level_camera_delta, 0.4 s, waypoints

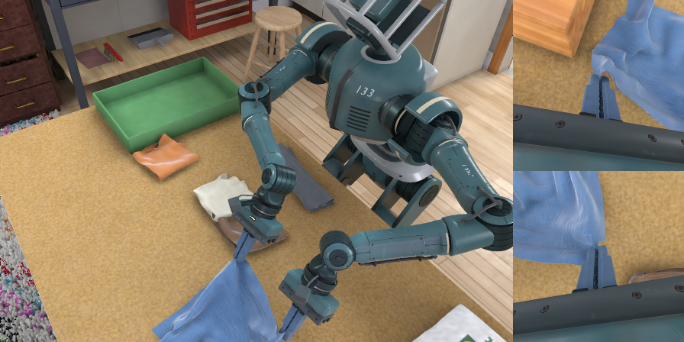R -32 910 677, -41 84 -35, -66 -1 75, 2. L 67 910 484, -44 82 -38, -66 -1 75, 2. Base. Camera 999, 0 69 73, 100 -1 0

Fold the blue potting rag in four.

R520444517502506499502 L535446519505510495502 B500500500
